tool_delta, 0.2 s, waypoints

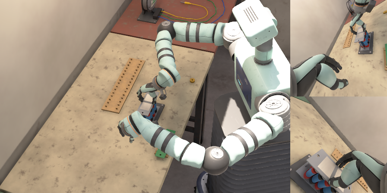R -50 1305 1249, -1 100 3, -93 -2 37, 41, tips 12 12 105, 17 64 105, 3 67 105. L -122 1228 986, 0 100 0, 56 0 -83, 30, tips 13 -18 104, 18 -61 106, 4 -60 106. Base. Camera 1422, -3 71 70, 100 5 0

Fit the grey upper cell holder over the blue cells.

R501500501500500500485t503531491i499481495m500488497 L500500500500500500499t500500500i500500500m500500500 B500500500
